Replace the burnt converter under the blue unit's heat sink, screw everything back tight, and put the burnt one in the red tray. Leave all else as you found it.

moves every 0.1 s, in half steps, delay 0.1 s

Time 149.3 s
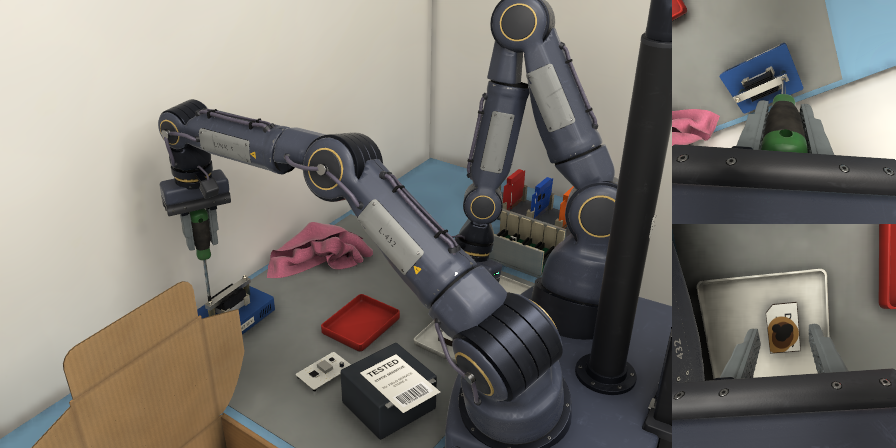C531 R546724535480595477424500565050e574594566 L432681543498600499402497480031e497622498

L502502501498612503500
L502502501498612503500
L502502501499610502500e500492493
L502502501497608501500
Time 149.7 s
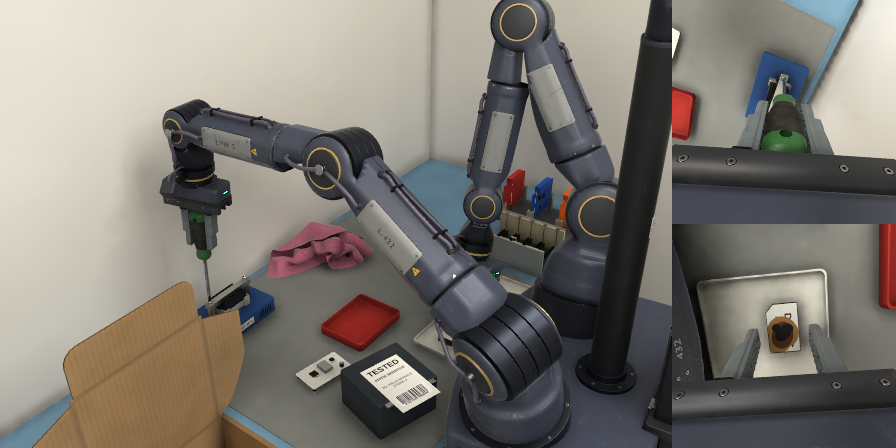C531 R546724535480595477424500565050e574594566 L431681543494600499418496557031e497619496

L502502501496610502500
L503502499496610502500
L503500499497600501500
L503494499500552500500
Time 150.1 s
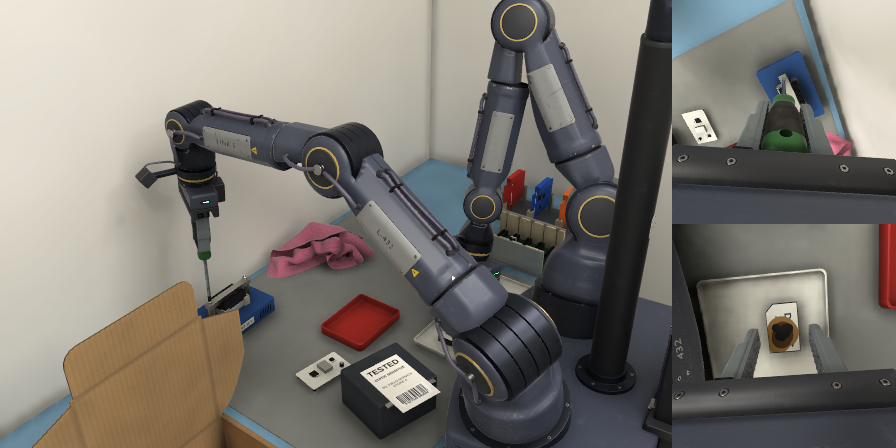C531 R546724535480595477424500565050e574594566 L431681544492600501482497598031e497617494

L504488498501494498500
L504488498504438498500
L504492498504404498500
L503498499504392498500
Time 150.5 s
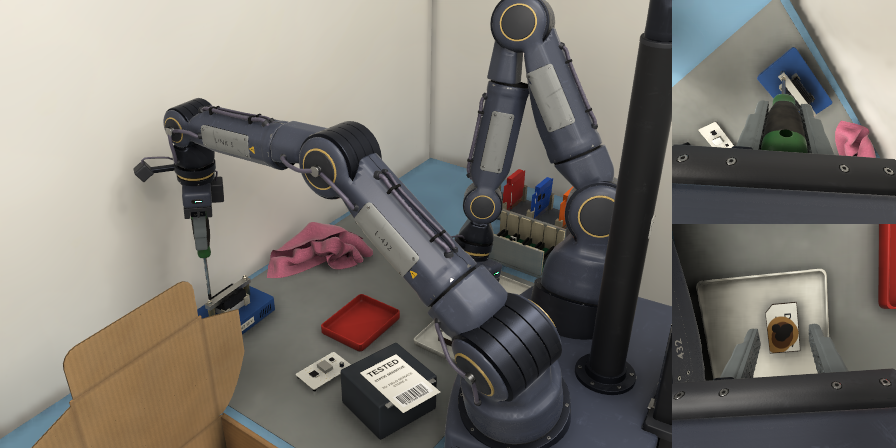C531 R546724535480595477424500565050e574594566 L431680544493600502466496594031e497617494

L503498499505388496500e502518520
L502498497505386496500
L502498497505386496500
L502500497505386496500
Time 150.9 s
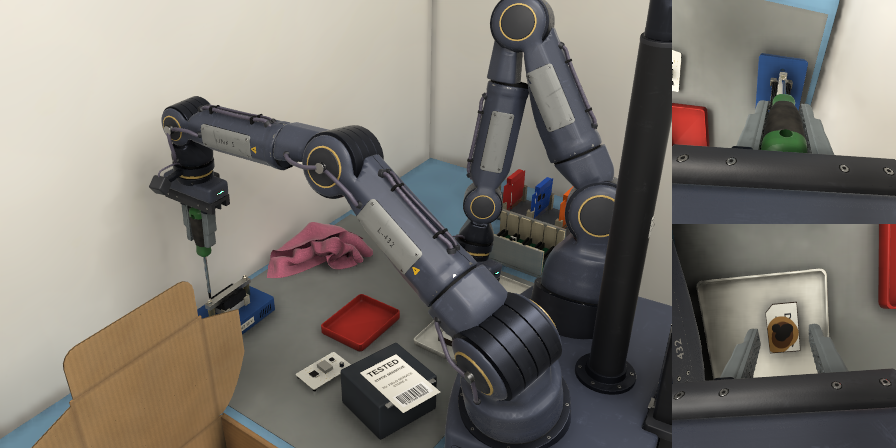C531 R546724535480595477424500565050e574594566 L431679544496600500408496539031e497620497

L504498498505386496500
L504498498505386496500
L503498499504386498500
L503498499502388497500
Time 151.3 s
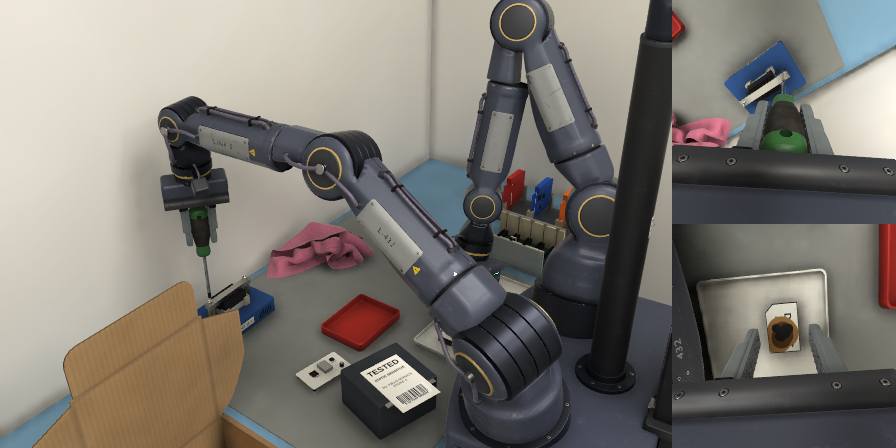C531 R546724535480595477424500565050e574594566 L432680544498600501410499457031e497621498

L503498499505388496500
L502498497505384496500e505504507
L501496498505386496500
L503498499505388496500
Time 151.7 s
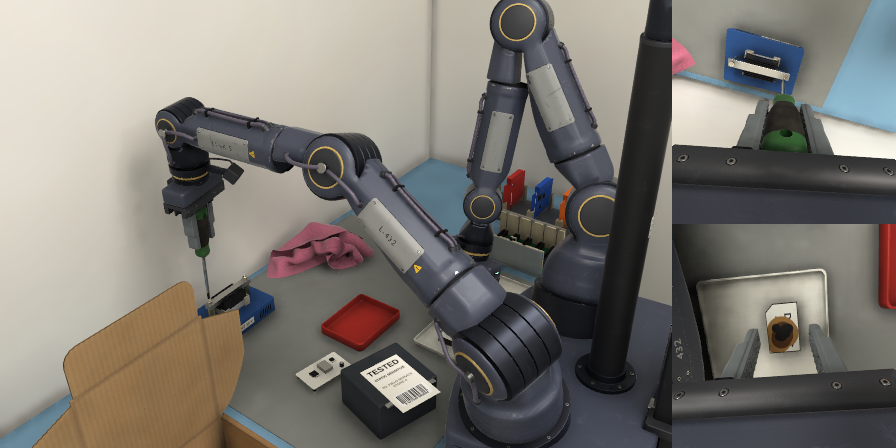C531 R546724535480595477424500565050e574593566 L432679544500600503470502405031e498622499

L503500499504386498500
L503498499504386498500
L501498498504386498500
L501496498506386497500e512502511
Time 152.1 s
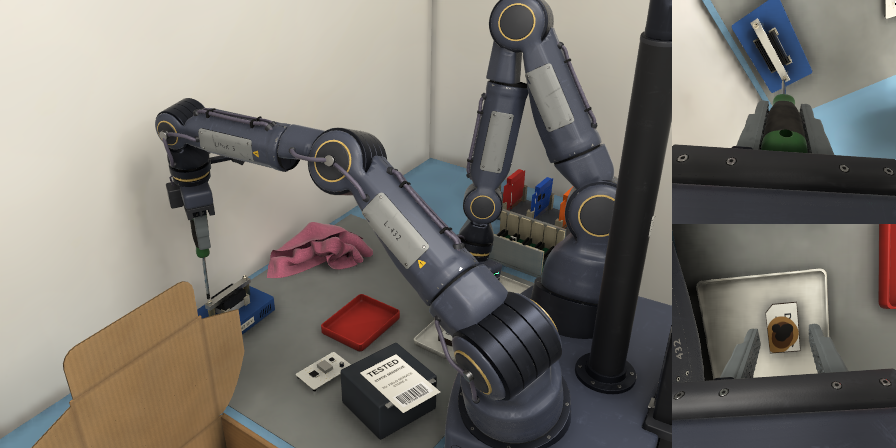C531 R546724535480595477424500565050e574594566 L432680544499600505551505414031e500621500

L501496498506388497500
L501498498504386498500
L501500498504394498500
L501506498504426498500
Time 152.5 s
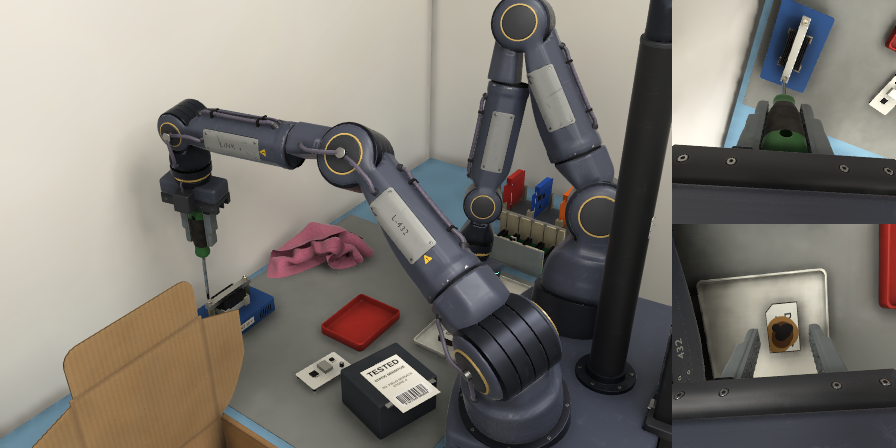C531 R546724535480595477424500565050e574594566 L432679544496600506598505479031e503621503

L501510498501464498500
L501510498500488500500
L501504498
hold
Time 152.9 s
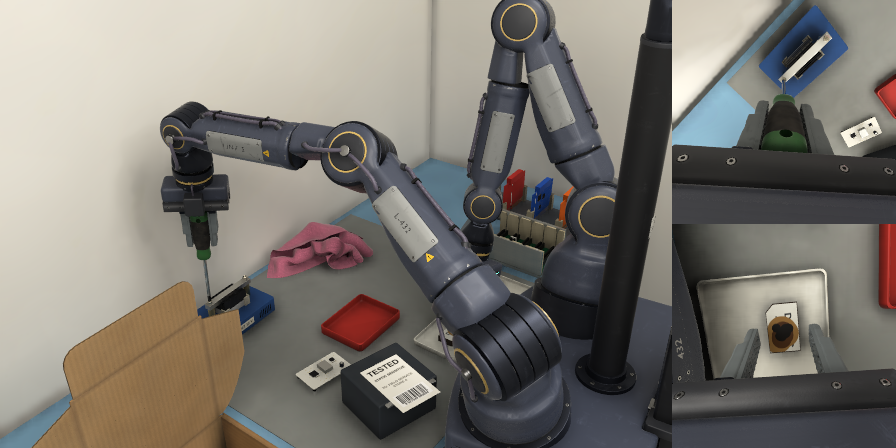C531 R546724535480595477424500565050e574594566 L432681544496600507600504505031e504621503

hold
L501502498499544502500
L501502498495588504500
L501502498495608504500
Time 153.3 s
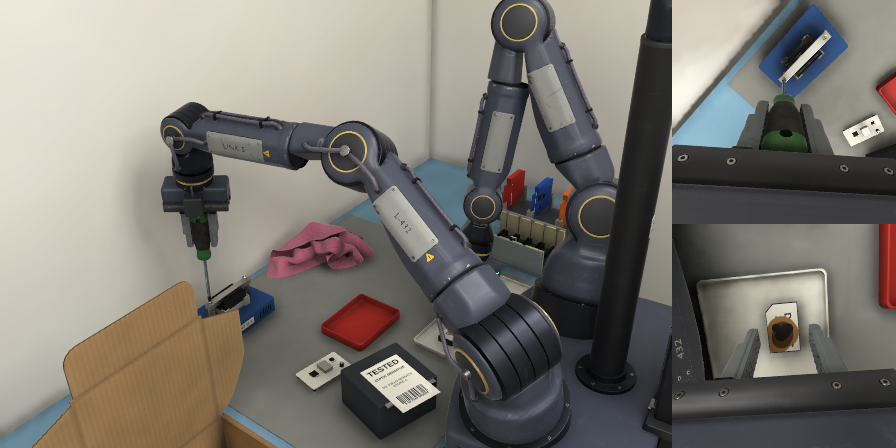C531 R546724535480595477424500565050e574594566 L432681544496600507599505484031e503621502

L499502497497610505500e488502493
L500502496498608503500
L499502497497610505500
L501502498497610505500
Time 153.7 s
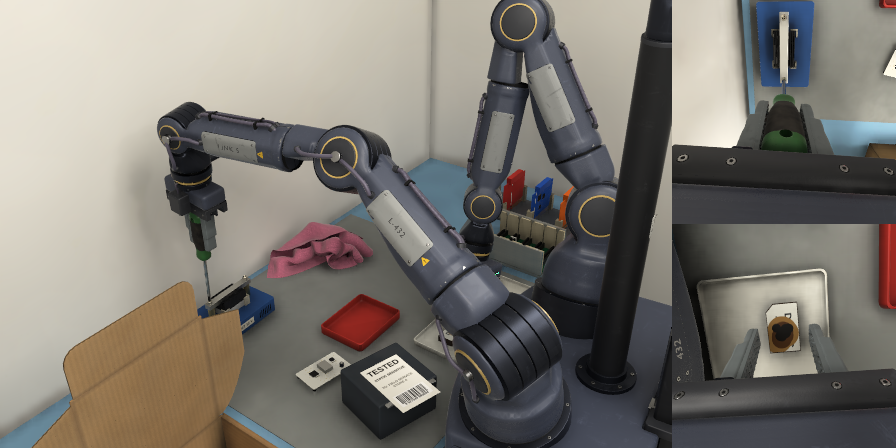C531 R546724535480595477424500565050e574594566 L432681544499600505558505419031e500622501

L501502498497612505500
L499502497497610505500
L498502499498610503500e492508498
L498502499498610503500
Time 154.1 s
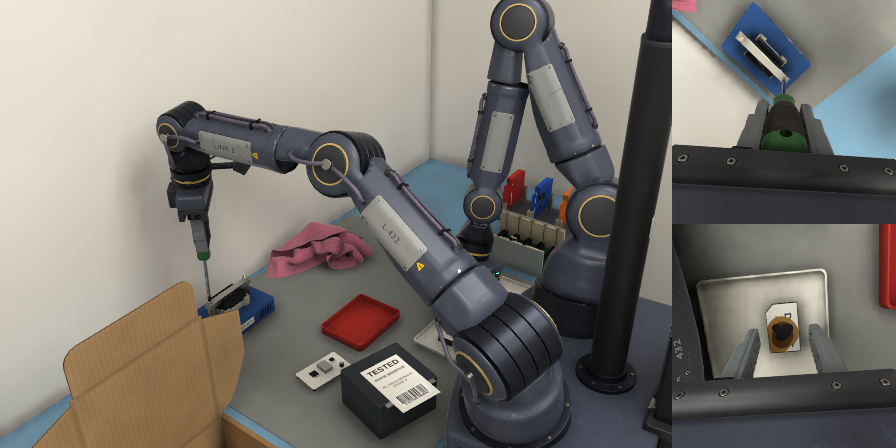C531 R546724535480595477424500565050e574594566 L432681544500600502482502402031e498622499

L500502500497612505500
L500502500500610504500
L500502500498610503500
L500502500498610503500
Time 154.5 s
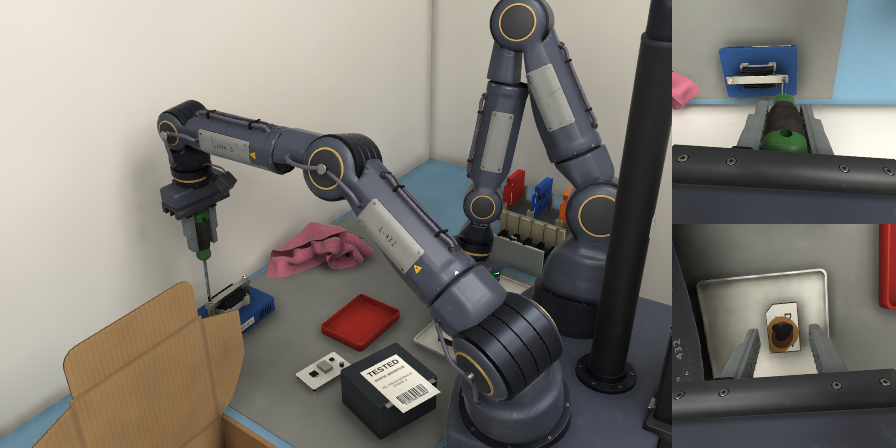C531 R546724535480595477424500565050e574594566 L432681543499600500417499444031e497622498

L500502500498608503500
L500502500499610502500e500496496
L500502500499610502500
L502502501498612503500
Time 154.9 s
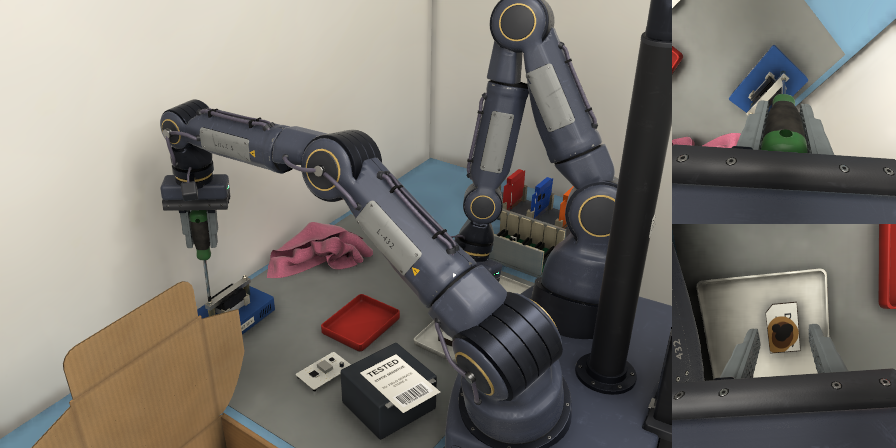C531 R546724535480595477424500565050e574594566 L431681543496600499402497519031e497621497

L502502501498612503500
L502502501498612503500
L502502501497610501500
L502502501496608502500
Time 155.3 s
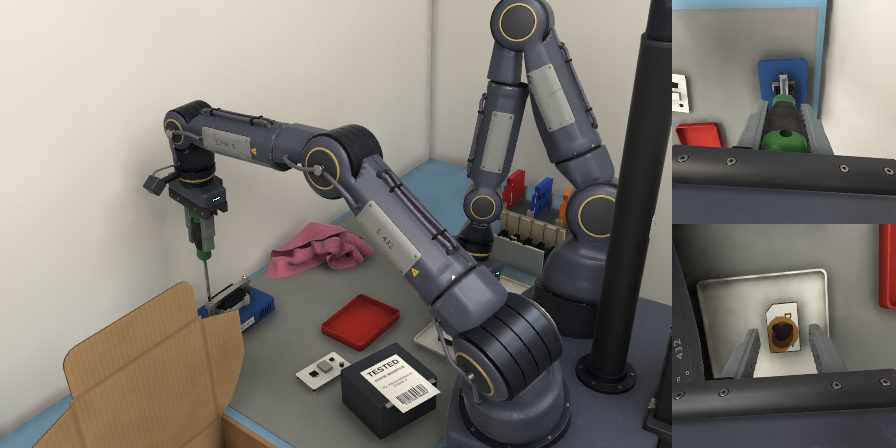C531 R546724535480595477424500565050e574594566 L431681544493600500447496584031e497618495

L503500499497600501500
L504494498500552500500
L504488498503492499500e501500505
L504488498504436498500e505508515
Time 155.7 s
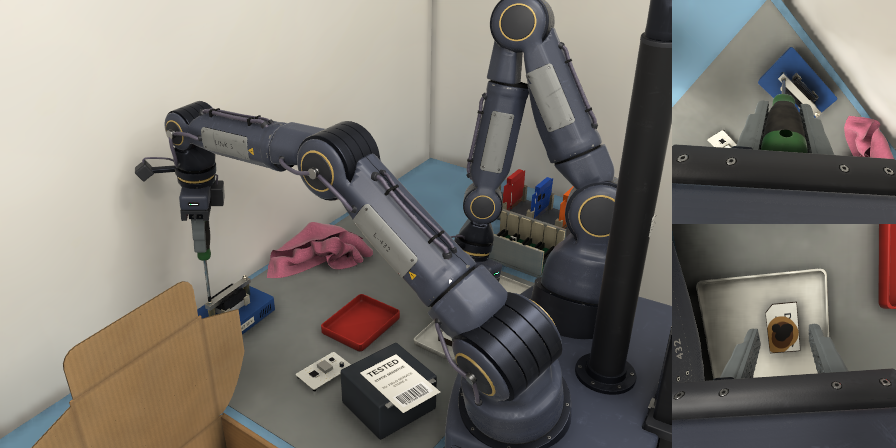C531 R546724535480595477424500565050e574594566 L431681544493600502494497600031e496616493

L504494498504404498500
L503496499502392497500
L503498499505386496500
L502498497505386496500
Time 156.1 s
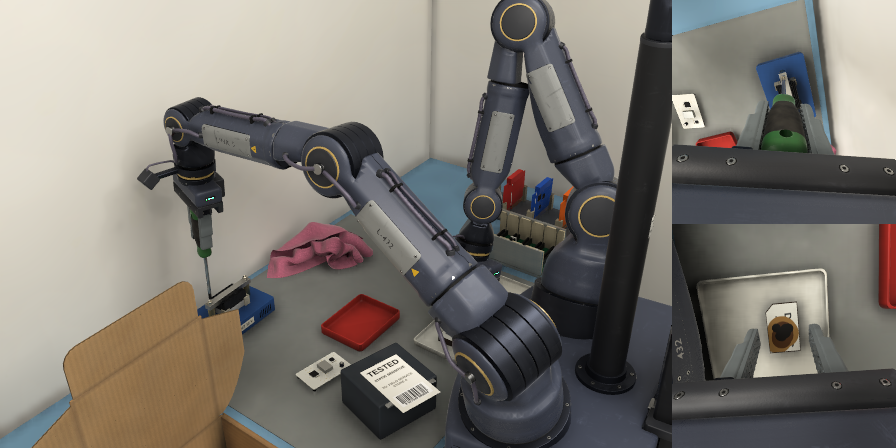C531 R546724535480595477424500565050e574594566 L432680544494600500432496573031e497619496

L503498495505386496500
L504498498505388496500
L503498499505386496500
L503498499504386498500e500514512
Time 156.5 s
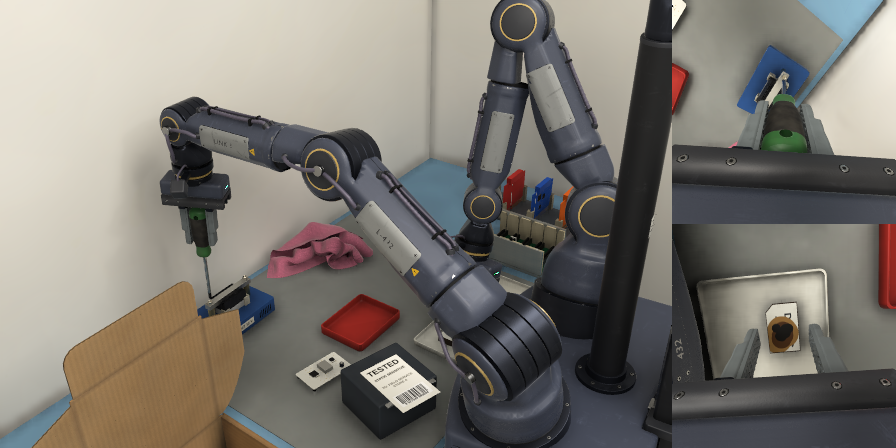C531 R546724535480595477424500565050e574594566 L432680544497600500400497499031e497621497

L502498497504384498500
L504498498505388496500
L503498499505388496500
L503500499505386496500
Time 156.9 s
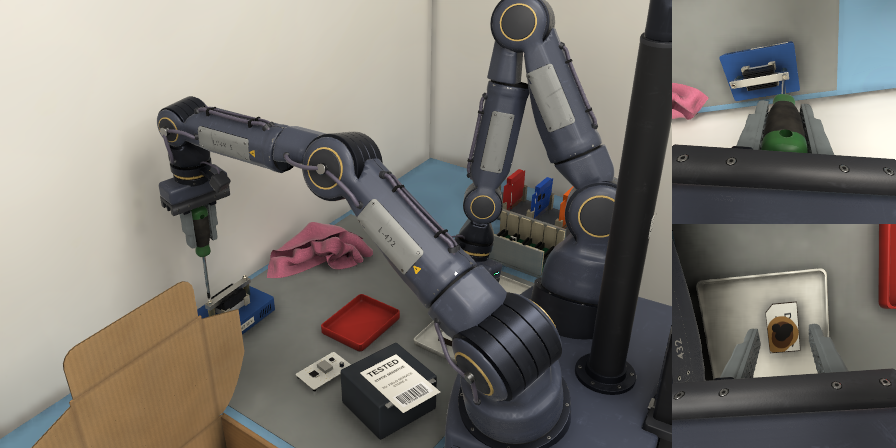C531 R546724535480595477424500565050e574594566 L432680544499600502434501425031e497622498

L503498499505386496500
L501498498505386496500e508502509
L501498498504386498500
L503498499504388498500
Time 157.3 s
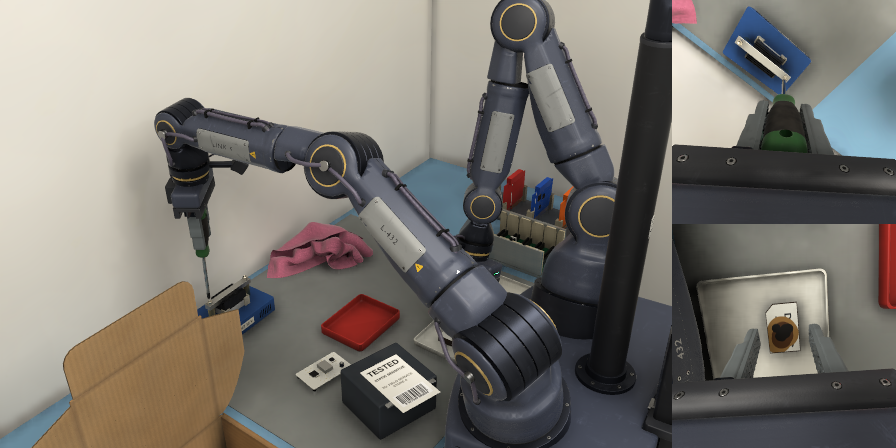C531 R546724535480595477424500565050e574593566 L432680544500600504512504401031e499621500

L501496498505386496500
L501496498505384496500
L501498498504386498500
L501498498504388498500
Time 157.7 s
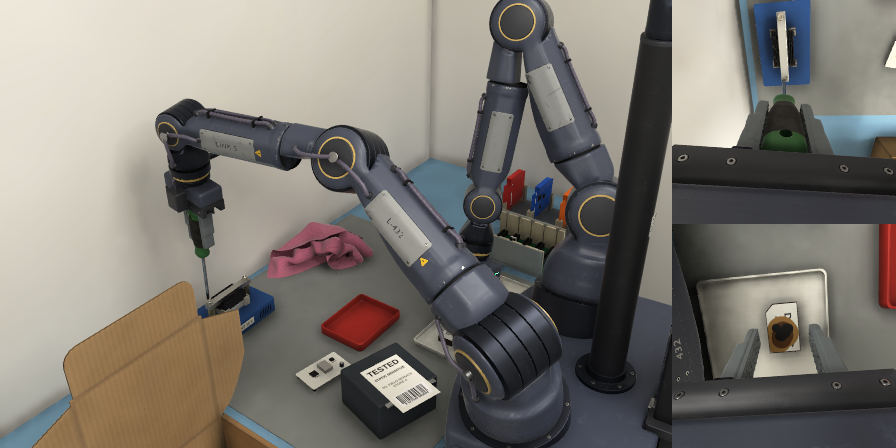C531 R546724535480595477424500565050e574594566 L432680544498600506581505442031e501620501

L501500498504392498500
L501506498504426498500e509510512
L503510499503464499500
L501508498
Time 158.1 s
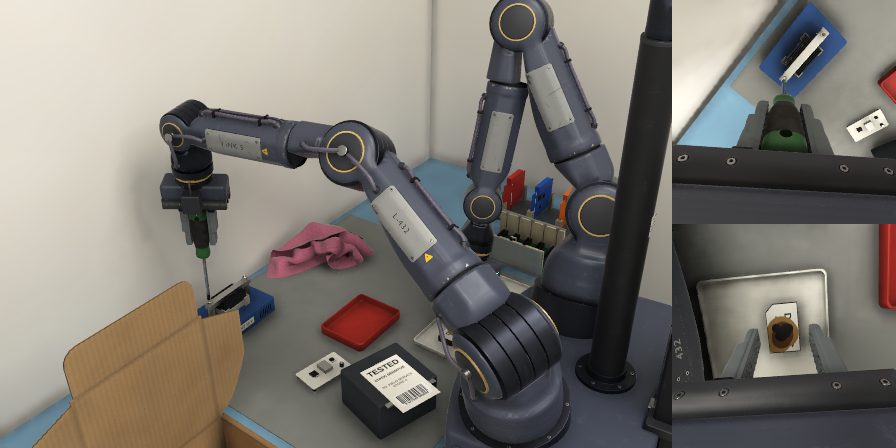C531 R546724535480595477424500565050e574594566 L431681544496600507600504502031e504621503

hold
hold
L501502498498544503500
L501502498497588505500
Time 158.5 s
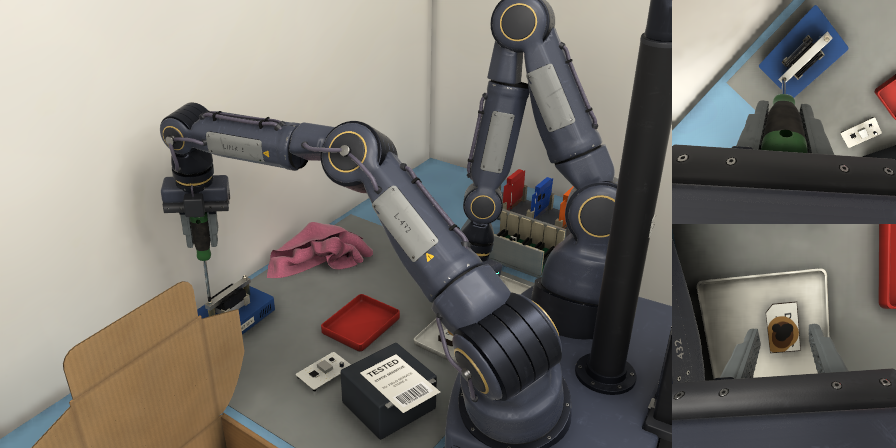C531 R546724535480595477424500565050e574594566 L432681544496600507600504501031e503621503

L501502498497606505500
L499502497498610503500
L499502497497610505500
L501502498497612505500
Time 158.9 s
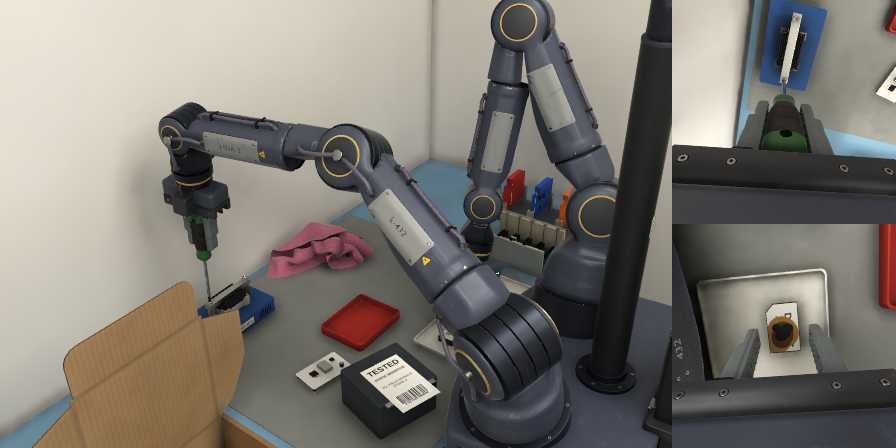C531 R546724535480595477424500565050e574594566 L432681544499600506572505431031e500621500

L501502498497608505500e492506498
L499502497497610505500
L498502499497608505500
L498502499497610505500
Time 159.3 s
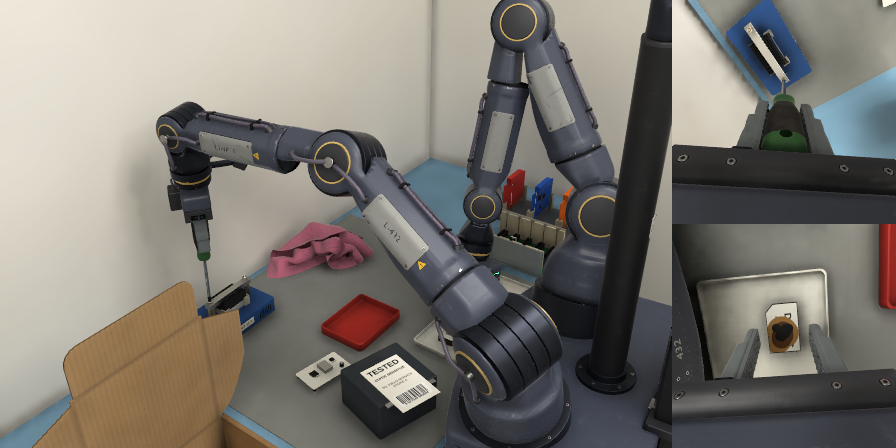C531 R546724535480595477424500565050e574594566 L432681544500600503502503400031e498622499

L500502500498610503500
L500502500498610503500
L500502500500610504500
L500502500500612504500e501496498
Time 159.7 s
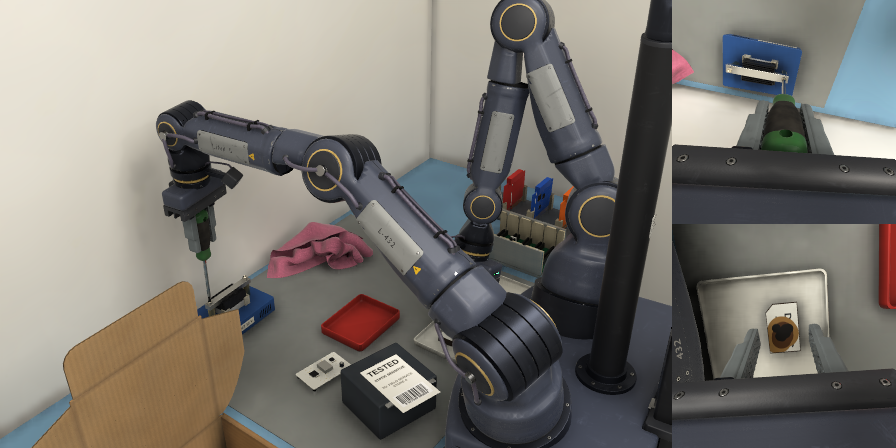C531 R546724535480595477424500565050e574594566 L432681543499600500430500429031e497622498

L500502500498610503500
L502502501498608503500
L500502500498608503500
L500502500498610503500
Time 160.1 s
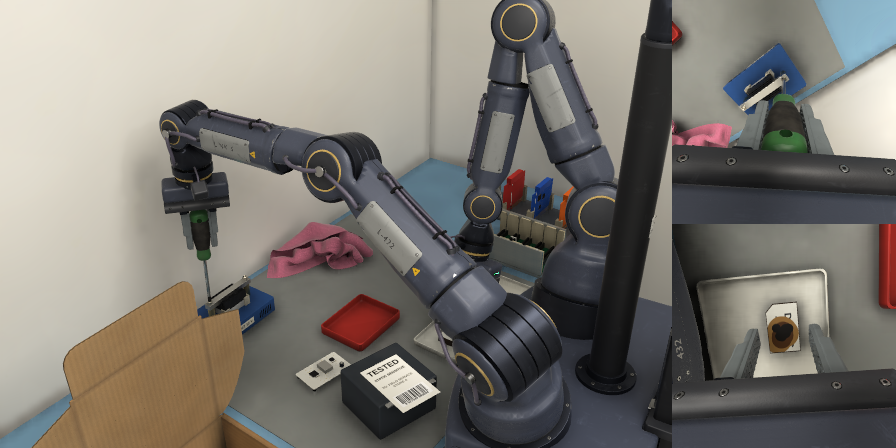C531 R546724535480595477424500565050e574594566 L432681543497600499400497500031e497621497

L500502500499612502500
L502502501499610502500
L502502501498610503500
L503502502496608502500e500492493
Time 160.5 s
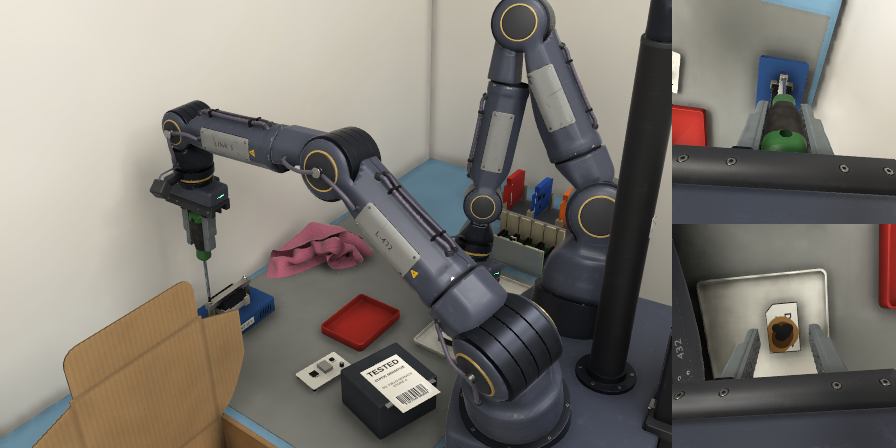C531 R546724535480595477424500565050e574594566 L431681543494600500430496572031e497618495

L502502501496610502500
L503500499496602502500
L503494499500552500500
L502488497503492499500
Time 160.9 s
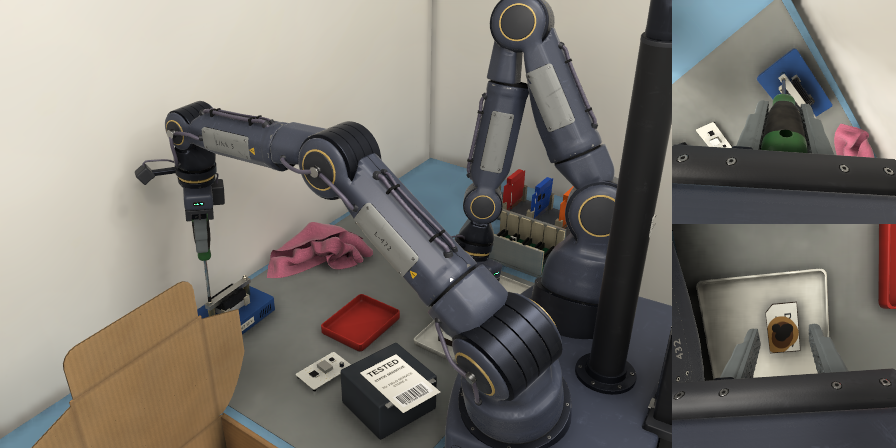C531 R546724535480595477424500565050e574594566 L431681544492600502496498600031e496617493

L504488498504436498500
L504492498504404498500
L504498498503390495500
L501498498505388496500
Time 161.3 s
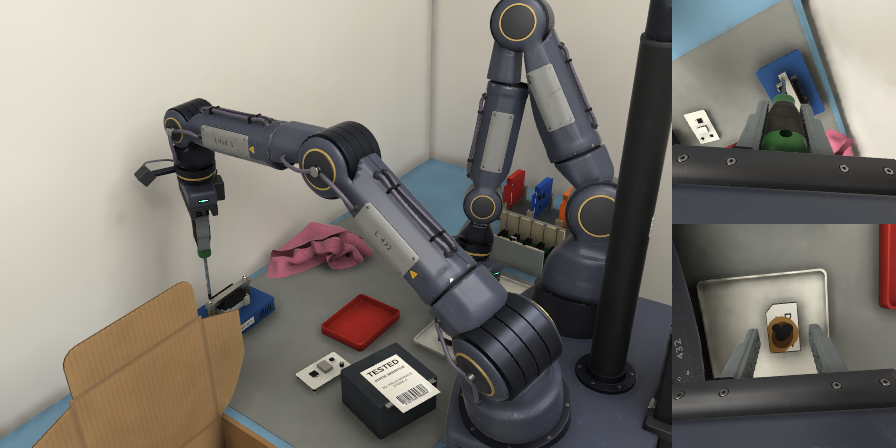C531 R546724535480595477424500565050e574594566 L431680544494600501448496585031e496618494

L502498497504386498500e503518518
L504498498504388498500
L505498499505388496500
L503498499505386496500
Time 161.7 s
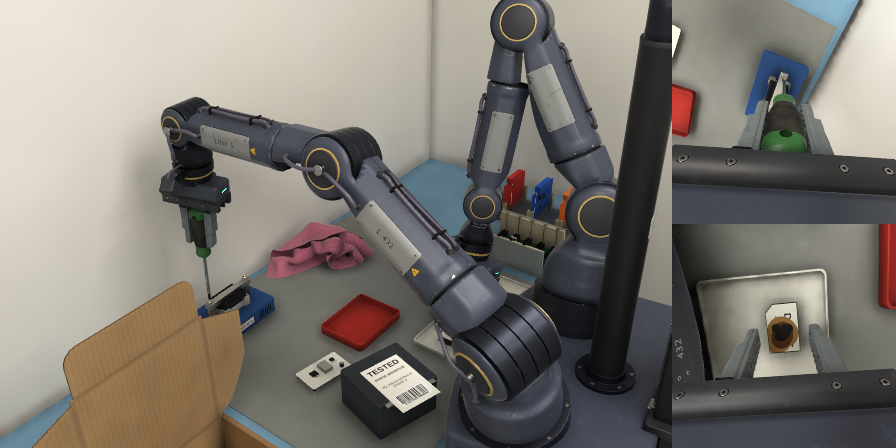C531 R546724535480595477424500565050e574594566 L432680544496600500402496519031e497621497

L501498498505388496500
L503498499505386496500
L504498498505386496500
L504498498504388498500
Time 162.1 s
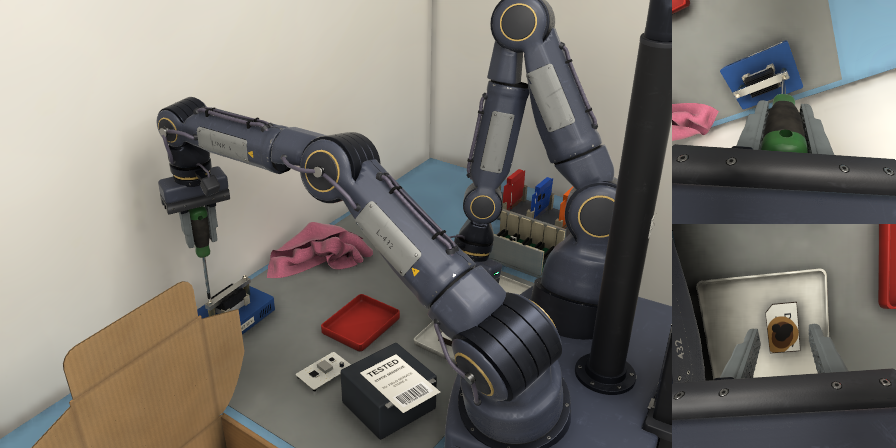C531 R546724535480595477424500565050e574594566 L432680544499600501420500440031e497622498

L503498499504388498500e506504510
L503498499505386496500
L503500499505386496500
L501498498505386496500
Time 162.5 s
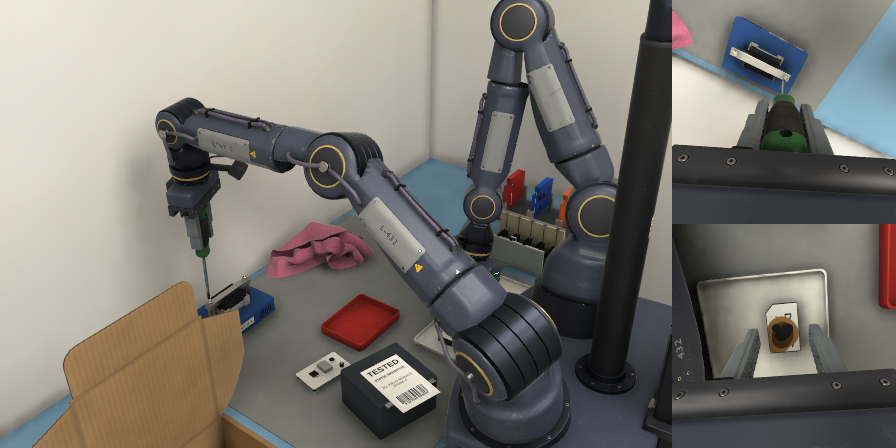C531 R546724535480595477424500565050e574594566 L432680544500600504490503401031e498622499

L501496498504386498500
L501498498504388498500
L501498498505388496500e515502511
L501498498505386496500
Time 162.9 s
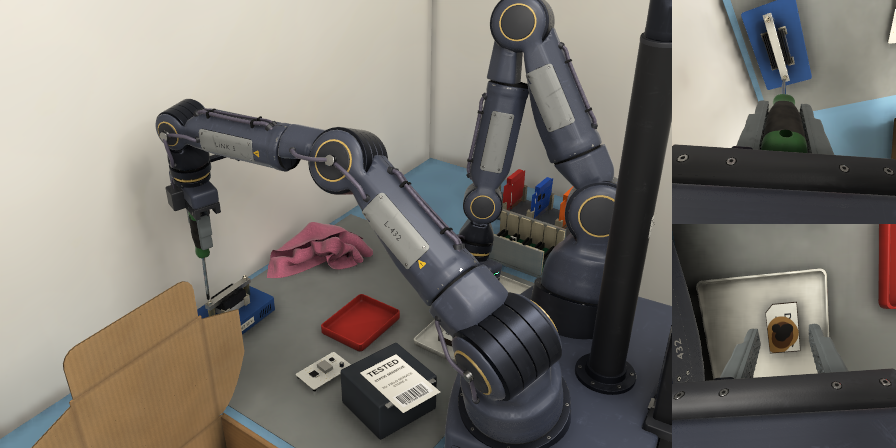C531 R546724535480595477424500565050e574594566 L432680544498600506567505426031e501621501

L500498500504386498500
L501498498504394498500
L502506497504426498500
L502510497503464499500
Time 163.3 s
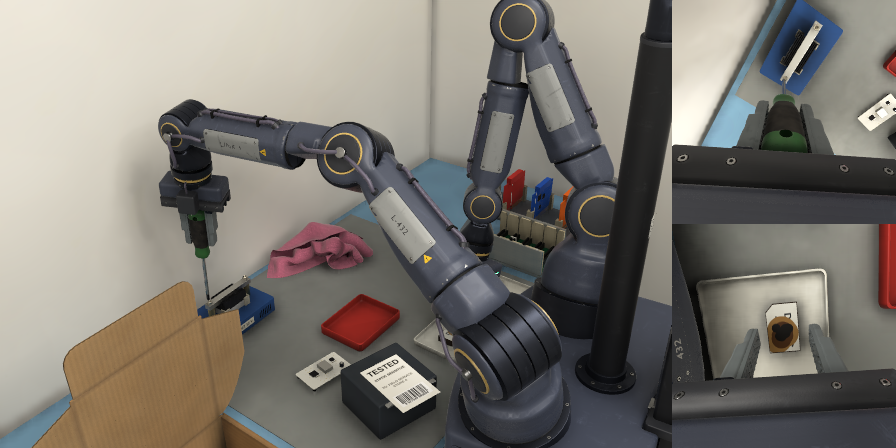C531 R546724535480595477424500565050e574594566 L432680544496600507600504495031e503621503

L501508498500488500500
hold
hold
hold
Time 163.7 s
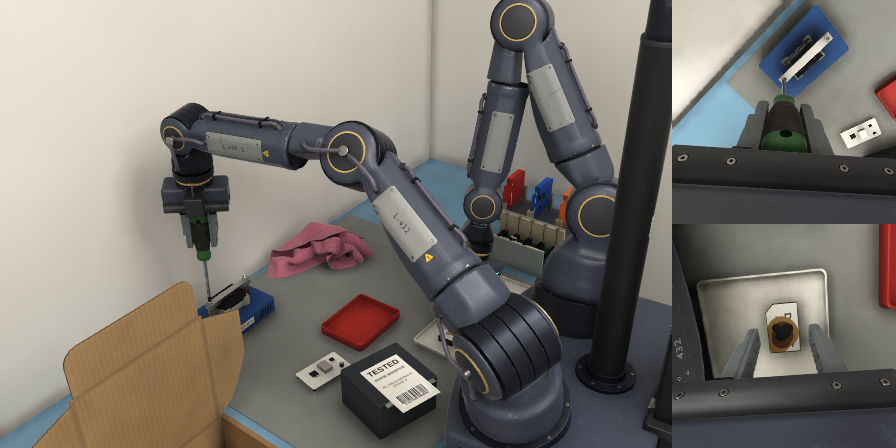C531 R546724535480595477424500565050e574594566 L432681544496600506600504505031e503621503

L501502498498544503500
L501502498497588505500
L501502498497606505500
L499502497498610503500e485506494
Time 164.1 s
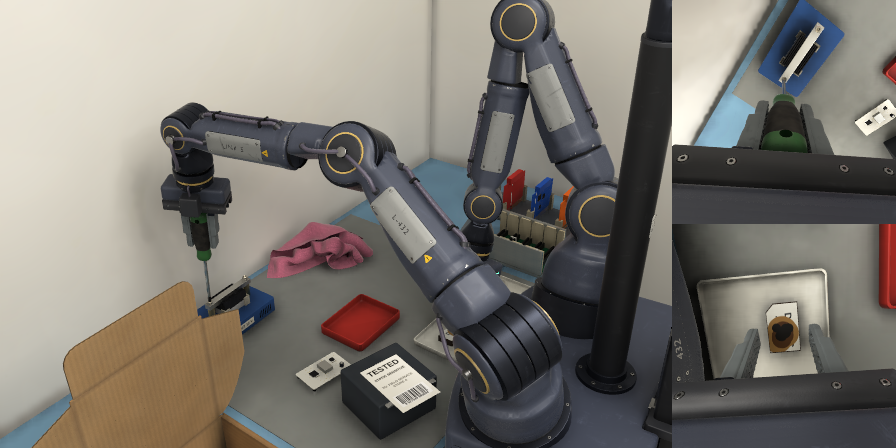C531 R546724535480595477424500565050e574594566 L432681544497600506593505465031e502620501

L499502497497608505500
L501502498497610505500
L501502498497610505500
L500502500497610505500
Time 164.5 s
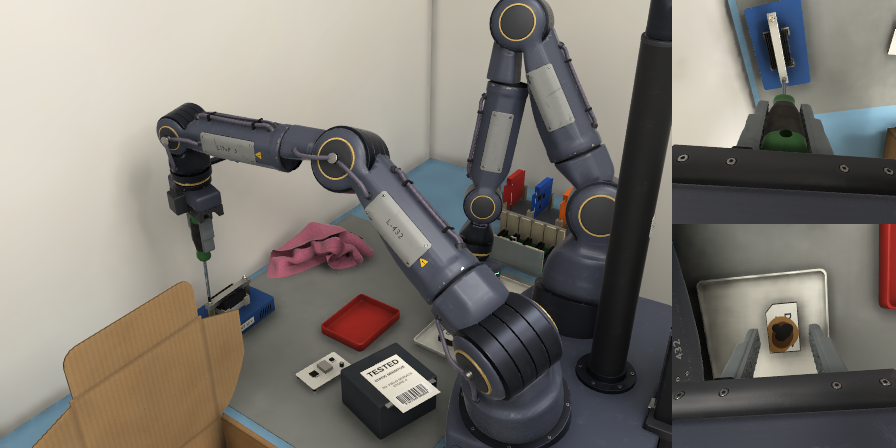C531 R546724535480595477424500565050e574594566 L432681544499600505541505409031e499621500

L500502500497612505500
L500502500497610505500
L498502499498610503500
L498502499498612503500
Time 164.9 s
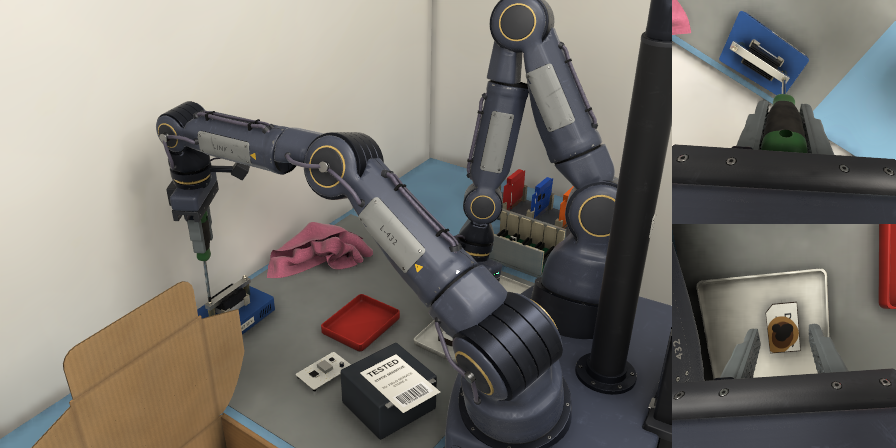C531 R546724535480595477424500565050e574594566 L432681544500600501463501407031e497622498

L500502500498610503500e501502498
L500502500500608504500
L500502500498608503500
L500502500498612503500
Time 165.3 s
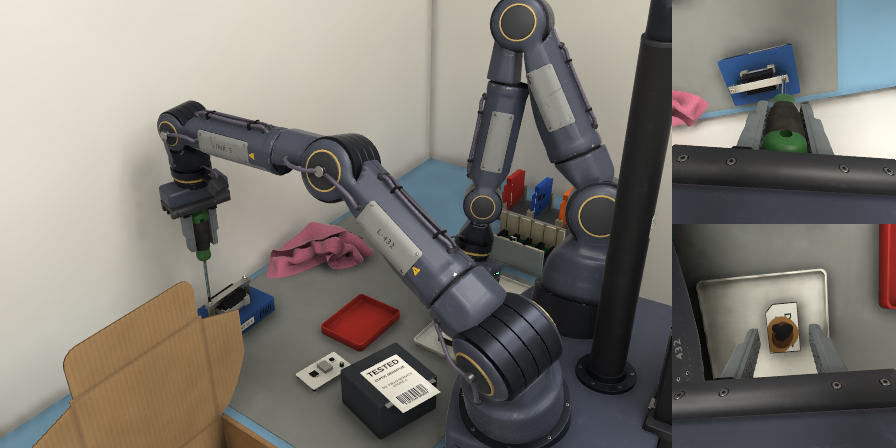C531 R546724535480595477424500565050e574594566 L432681543498600499408498462031e496622498

L502502501498610503500
L502502501498610503500
L502502501498608503500
L502502501498608503500e499490495
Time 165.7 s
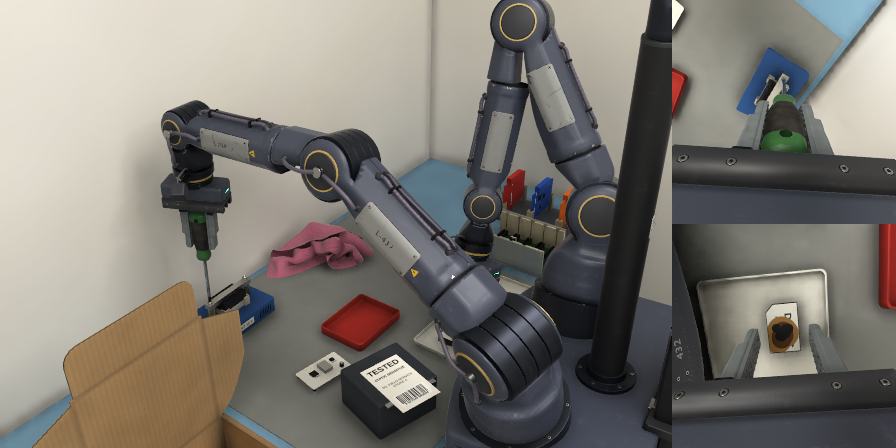C531 R546724535480595477424500565050e574594566 L431681543495600499408496540031e496620496

L502502501498608503500
L502502501496610502500
L502502501496610502500
L503500499497602501500
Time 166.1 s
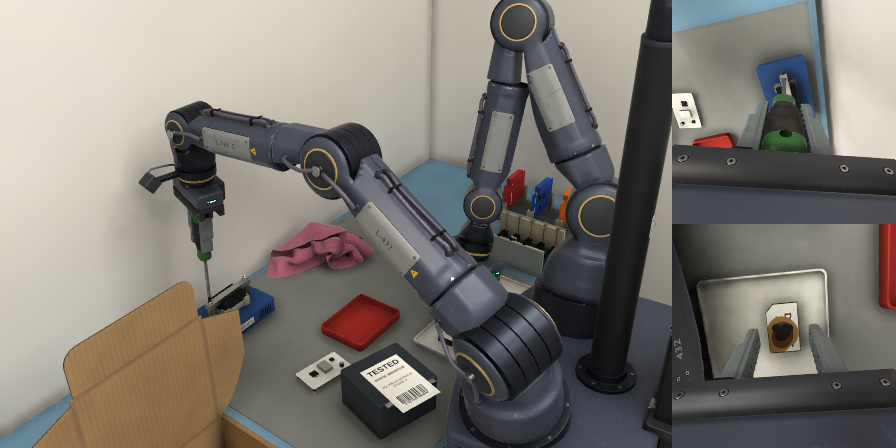C531 R546724535480595477424500565050e574594566 L431681544493600501463497593031e496617493

L503494499500552500500
L504488498503490499500
L504488498504436498500
L502492497504404498500
